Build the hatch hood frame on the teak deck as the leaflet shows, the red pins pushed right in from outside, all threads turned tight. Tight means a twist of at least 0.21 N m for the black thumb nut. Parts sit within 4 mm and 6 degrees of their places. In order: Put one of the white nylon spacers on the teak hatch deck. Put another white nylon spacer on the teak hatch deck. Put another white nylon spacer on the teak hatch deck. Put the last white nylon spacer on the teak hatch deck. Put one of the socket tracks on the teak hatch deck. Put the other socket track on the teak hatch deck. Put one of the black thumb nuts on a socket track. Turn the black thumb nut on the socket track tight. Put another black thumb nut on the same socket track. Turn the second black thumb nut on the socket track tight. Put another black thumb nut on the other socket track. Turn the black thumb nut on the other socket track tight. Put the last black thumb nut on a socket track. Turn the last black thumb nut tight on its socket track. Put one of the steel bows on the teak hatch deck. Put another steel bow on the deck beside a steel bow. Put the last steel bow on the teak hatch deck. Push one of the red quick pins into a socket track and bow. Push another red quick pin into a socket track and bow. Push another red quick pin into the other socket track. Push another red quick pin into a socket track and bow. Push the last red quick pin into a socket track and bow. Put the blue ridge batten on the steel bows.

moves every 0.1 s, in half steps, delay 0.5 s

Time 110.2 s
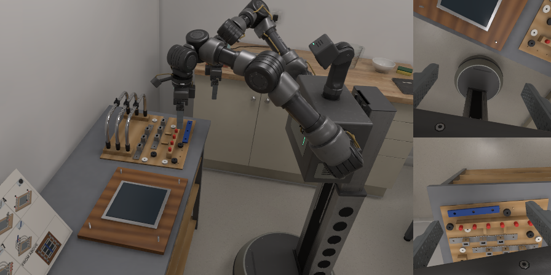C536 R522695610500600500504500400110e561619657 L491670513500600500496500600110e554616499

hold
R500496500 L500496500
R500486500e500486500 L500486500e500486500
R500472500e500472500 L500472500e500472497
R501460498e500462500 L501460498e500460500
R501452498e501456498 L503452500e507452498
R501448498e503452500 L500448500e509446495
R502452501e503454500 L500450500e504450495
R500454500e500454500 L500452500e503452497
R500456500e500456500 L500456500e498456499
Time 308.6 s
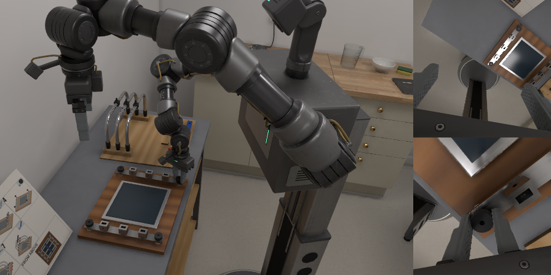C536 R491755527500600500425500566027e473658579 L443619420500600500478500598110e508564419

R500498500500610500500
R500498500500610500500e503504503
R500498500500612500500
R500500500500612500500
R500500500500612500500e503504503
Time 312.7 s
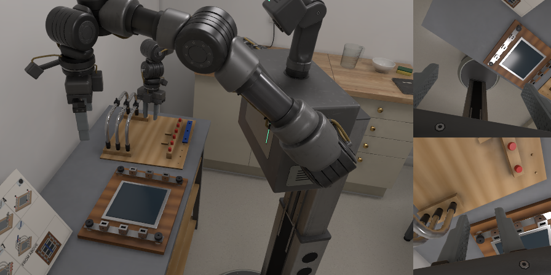C536 R451714585496599485596500473034e506628620 L443619421500600500478500598110e508564419

R478518533500494500500e465494473 Le500500500
R489518517
hold
hold
hold
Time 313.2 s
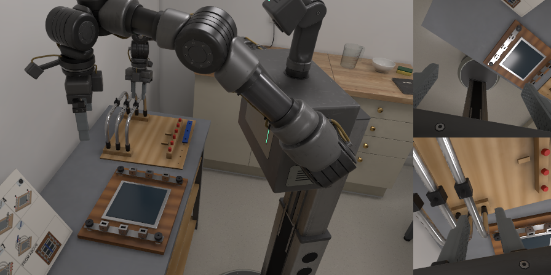C536 R437707606497598479599500485034e498626616 L443619420500600500478500598110e508564419

hold
R498514499
R498526499
R501530498500498500500
R503532500
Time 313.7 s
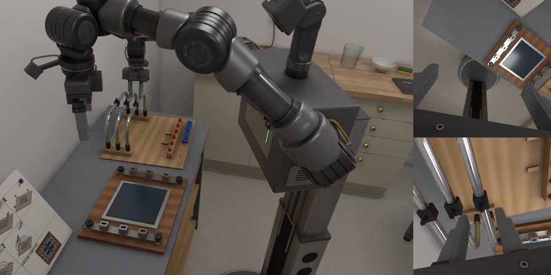C536 R434710611497598479599500488034e493625612 L443619420500600500478500598110e508564419

R502532501
R500532500
R498528499
R501524498
R501514498
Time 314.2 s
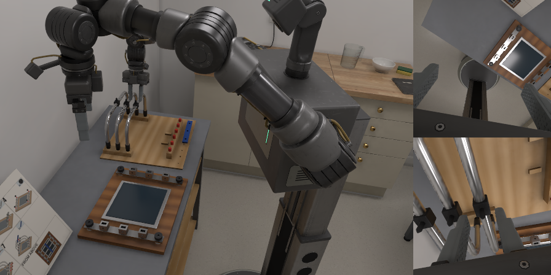C536 R434714611498598479599500488034e492627611 L443619420500600500478500598110e508564419

hold
hold
hold
hold
R500500500500500500466
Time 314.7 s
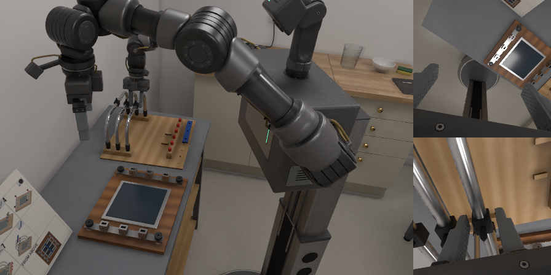C536 R434722611498598479599500489034e491631610 L443619420500600500478500598110e508564419

hold
hold
hold
hold
hold
R500496500
